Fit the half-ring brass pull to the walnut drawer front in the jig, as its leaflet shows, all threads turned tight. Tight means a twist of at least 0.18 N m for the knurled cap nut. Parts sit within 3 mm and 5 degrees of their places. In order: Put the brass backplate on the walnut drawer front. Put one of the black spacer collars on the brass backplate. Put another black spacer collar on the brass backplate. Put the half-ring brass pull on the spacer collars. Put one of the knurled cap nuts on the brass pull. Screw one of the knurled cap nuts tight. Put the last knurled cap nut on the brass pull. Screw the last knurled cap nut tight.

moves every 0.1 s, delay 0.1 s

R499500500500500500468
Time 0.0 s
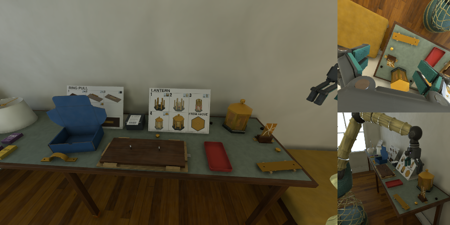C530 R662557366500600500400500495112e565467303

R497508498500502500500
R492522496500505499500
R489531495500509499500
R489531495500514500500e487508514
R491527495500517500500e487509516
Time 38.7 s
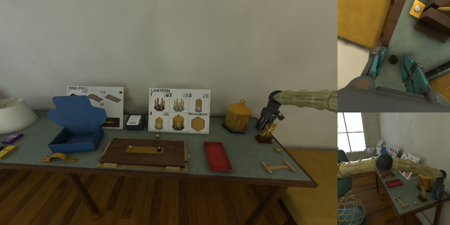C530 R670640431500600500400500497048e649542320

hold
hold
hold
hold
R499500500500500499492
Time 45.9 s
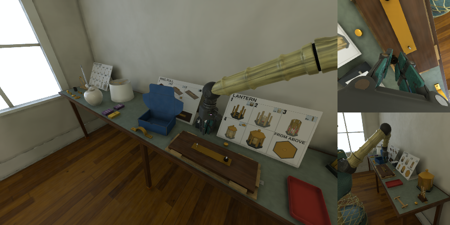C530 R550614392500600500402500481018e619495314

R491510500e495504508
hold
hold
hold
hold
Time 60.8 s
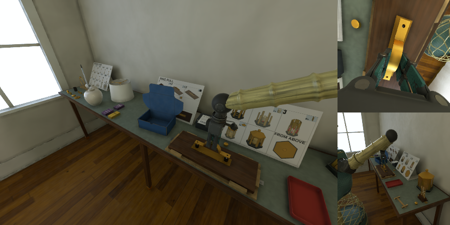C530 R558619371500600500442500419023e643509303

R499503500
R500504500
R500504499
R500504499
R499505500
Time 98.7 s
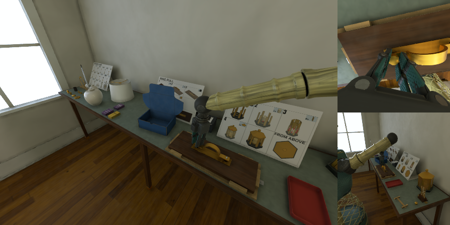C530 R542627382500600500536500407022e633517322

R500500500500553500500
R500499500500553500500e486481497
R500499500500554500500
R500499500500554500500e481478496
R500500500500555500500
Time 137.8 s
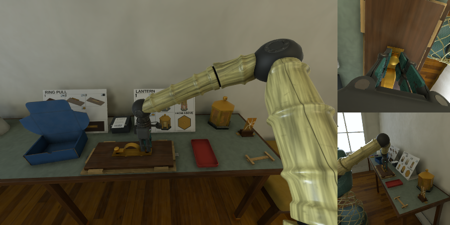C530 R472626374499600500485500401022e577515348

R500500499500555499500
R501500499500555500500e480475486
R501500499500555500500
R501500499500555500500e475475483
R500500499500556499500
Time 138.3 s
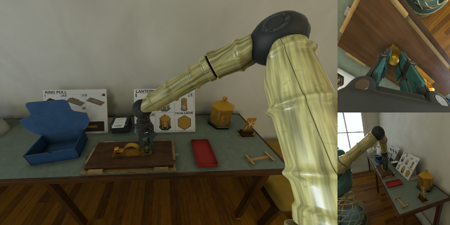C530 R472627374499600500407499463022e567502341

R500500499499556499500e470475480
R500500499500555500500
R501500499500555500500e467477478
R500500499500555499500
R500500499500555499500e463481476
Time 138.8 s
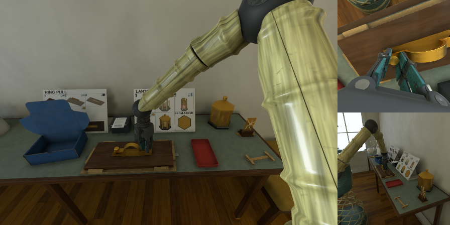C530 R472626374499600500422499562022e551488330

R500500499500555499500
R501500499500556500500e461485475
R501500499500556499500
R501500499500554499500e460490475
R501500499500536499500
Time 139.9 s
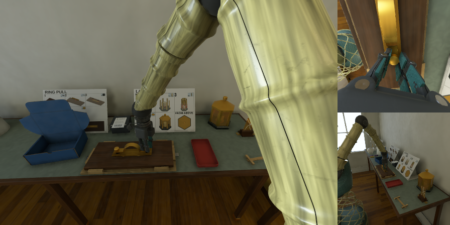C530 R472626374499600500537500593022e524478313

hold
R500500499500476499510
R501500499500452499507e532507520
R501500499500444500500
R500500500500444500500e540514526
R499500500500445500500
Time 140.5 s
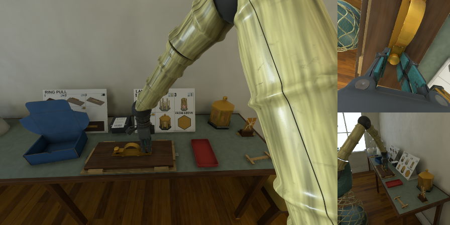C530 R472626374500600500482500598029e534481320

R499500501500445500500e538519526
R500500500500445500500
R500500499500445500500e535523524
R500500500500445499500
R500500501500445499500e530526521
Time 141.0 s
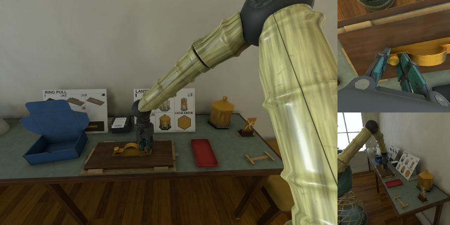C530 R472626374500600500406500534029e555491333

R499500500500445500500
R500500499500445500500e527527518
R500500499500445499500
R500500500500445499500e521526516
R499500500500444500500
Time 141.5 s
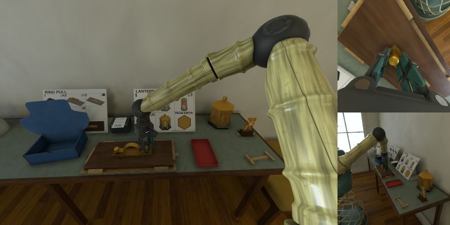C530 R472626374500600500423500436029e569504343

R500500500500445500500e518526513
R500500500500446499500
R499500500500447499500e513523510
R499500499500447500500
R500501499500447500500e512521509
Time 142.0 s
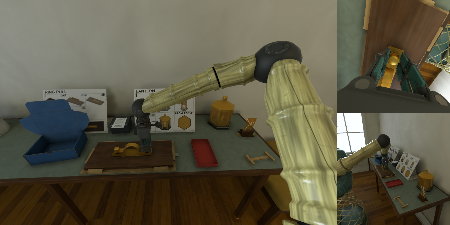C530 R472626374500600500516500401029e578518350

R500500500500448500500
R500500500500448499500e509520507
R500500500500447499500
R500501500500447500500e507519506
R500500500500448500500e507518506
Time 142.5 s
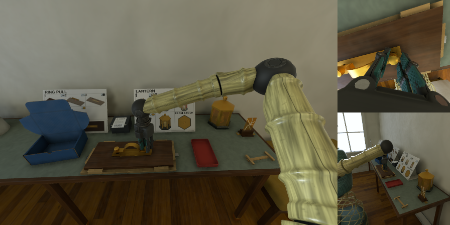C530 R472626374500600500592500460029e583528353

R500500499500447500500
R500500500500447499500e505516505
R499500500500448499500
R500501500500458500500e504512503
R500499500500478500500
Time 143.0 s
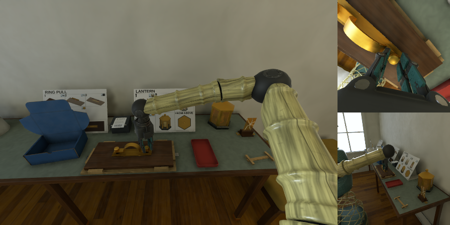C530 R472626374501600500583500555029e587537356

R500500499500504500483
R499500500500531500500e498493498
R499500500500547500500
R500499500500552500500e496486496
R500500500500553500500
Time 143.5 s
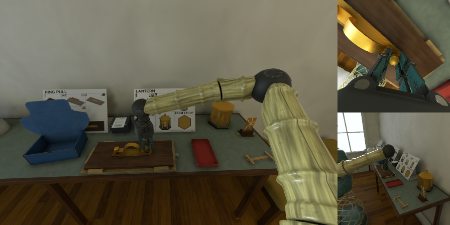C530 R472626374500600500593500537022e586535356

R500500500500553500500e495484495
R500500500500550500500
R500500500500536500500e496488496
R500499500500524500500
R501499500500519500500
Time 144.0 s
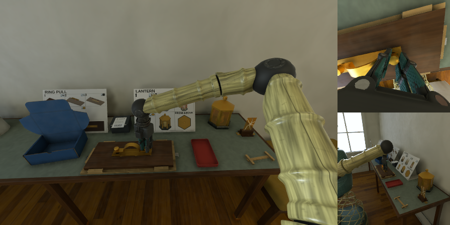C530 R472626374500600500587500450022e583528353

R500499500501517500500e498494498
R500499500501517500500
R500499500500518500500
R500499500500529500500e496489496
R500500500500543500500
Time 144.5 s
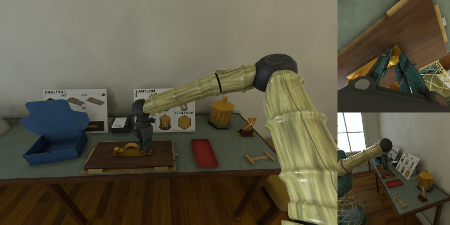C530 R472626374500600500565500424022e582524352

R500500500500551500500e490481492
R500500500500553500500
R501500500500553500500e488478490
R500500500500554500500e486477490
R500500500500555500500e484476488
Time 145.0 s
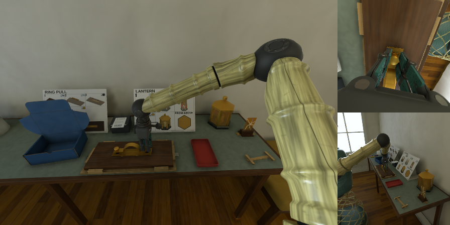C530 R472626374500600500479500402022e576514348

R500500500500555500500
R500500500500556500500e479474485
R500500500500556499500e478475485
R500500500500545499500
R501500500500530499500
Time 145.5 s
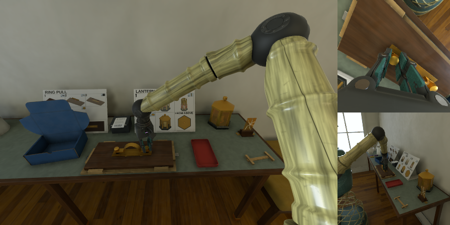C530 R472627374500600500405500470022e566501341

R501500500501521500500e489489492
R501500500500519500500
R500500500500518500500
R500500500500518499500
R500500500500518499500e490492493
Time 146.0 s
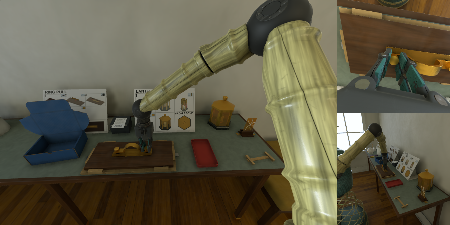C530 R472627374499600500401500515022e559495336

R500500500500518500500
R501500500500518500500
R500500500500499500500
hold
hold
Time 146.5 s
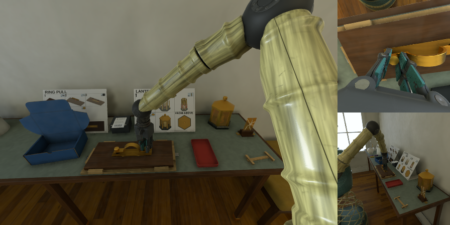C530 R473626374500600500407500537022e556492334

hold
hold
R500500500500503500500
R500500500500506500500e498499499
R500500500500508500500
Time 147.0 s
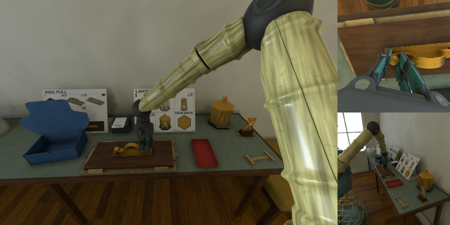C530 R472626374500600500407500536022e555492334

R500500500500508500500
R500500500500505500500
hold
hold
R500500500500505500500
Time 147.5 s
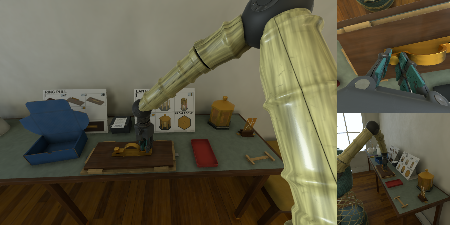C530 R472626374499600500411500545022e554491333

R500500500500508500500
R500500500500509500500
R500500500500509500500e495497497
R500500500500506500500
hold
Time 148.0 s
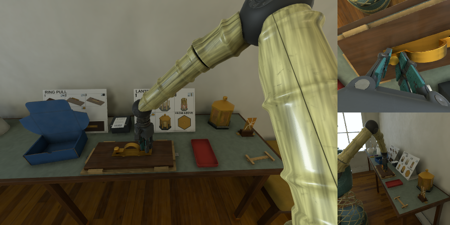C530 R472626374499600500417500555022e552489331

hold
R500500500500507500500
R500500500500512500500
R500500500500514499500e491495494
R500500500500514499500
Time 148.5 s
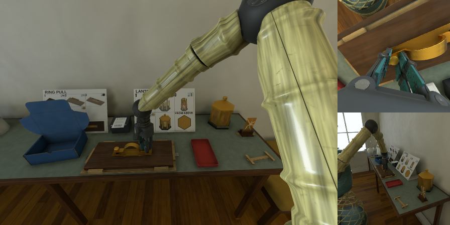C530 R472626374499600499423500563022e550488330

R500500500500509500500
hold
hold
R500500500500501500510
R500500500500501500507
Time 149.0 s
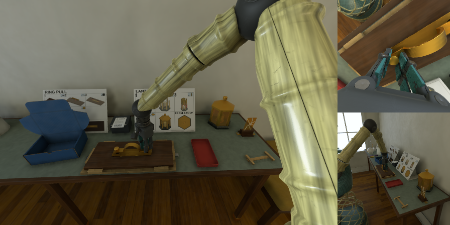C530 R472626374500600499431500572022e548487329

hold
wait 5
R499499499
hold
hold
R499500500
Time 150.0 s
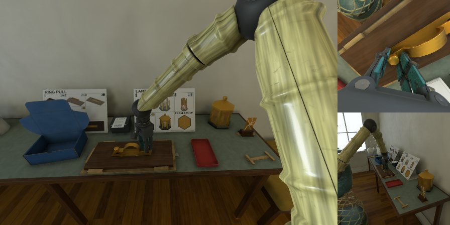C530 R472626374500600500432500573029e548487329

hold
R499498500
R499487500
R500474499501500500540e509489490
R501463496501500500540e514484485
R501458493500500500540e515483481
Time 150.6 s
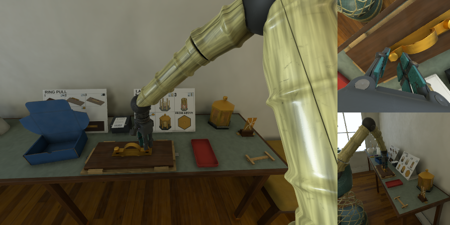C530 R472619374500600500432500573037e550484326

R500457489500500500533e516482479
R500459484e515482478
R501461479e514481476
R502465477e513483476
R501472477e510486479
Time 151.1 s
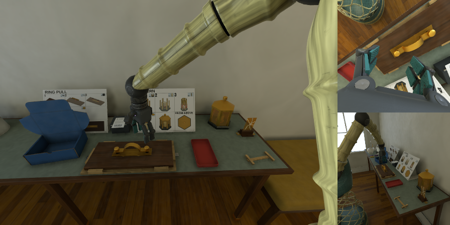C530 R472596366499600501432499573080e558474314

R501479481e508490484
R500489489
hold
hold
hold
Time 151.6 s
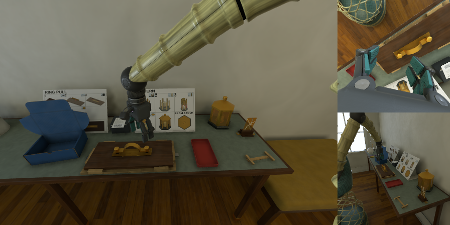C530 R473589359500600501432499573080e562469306

hold
hold
hold
hold
hold
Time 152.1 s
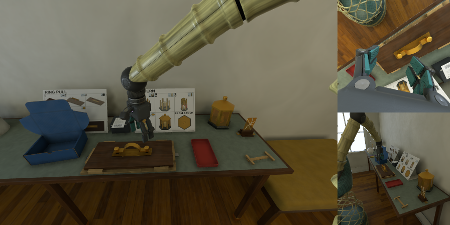C530 R473589359500600500432499573080e562469307

hold
hold
hold
hold
hold
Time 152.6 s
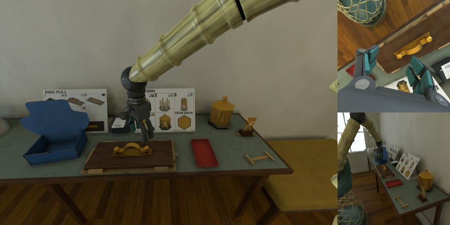C530 R473589359500600500432499573080e562469307

done
